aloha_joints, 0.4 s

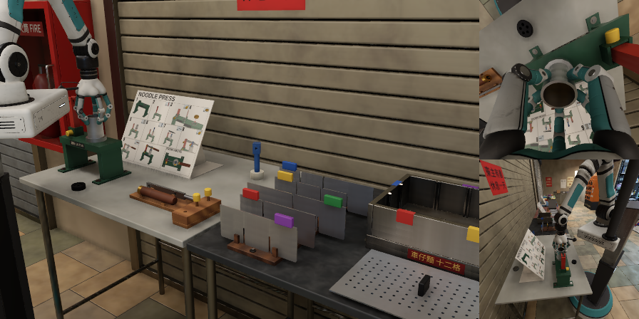R joints -70 18 130 1 32 9, 191 373 214, -1 0 -100, 49 87 0, 52, tips 0 -34 147, 33 -10 147, 20 27 146, -20 28 147, -33 -10 146. Torso joints 815. Base. Camera 680 -1350 615, 2 95 -31, 100 -3 -2
[-1.226, 0.306, 2.270, 0.014, 0.565, 0.158, 0.33, 0.000, -0.034, 0.147, 0.033, -0.010, 0.147, 0.020, 0.027, 0.146, -0.020, 0.028, 0.147, -0.033, -0.010, 0.146, 0.815, 0.000, 0.000, 0.000]

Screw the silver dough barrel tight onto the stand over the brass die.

[-1.226, 0.302, 2.273, 0.007, 0.565, 0.807, 0.24, 0.000, -0.024, 0.143, 0.018, -0.007, 0.141, 0.012, 0.016, 0.141, -0.012, 0.015, 0.141, -0.019, -0.007, 0.141, 0.815, 0.000, 0.000, 0.000]
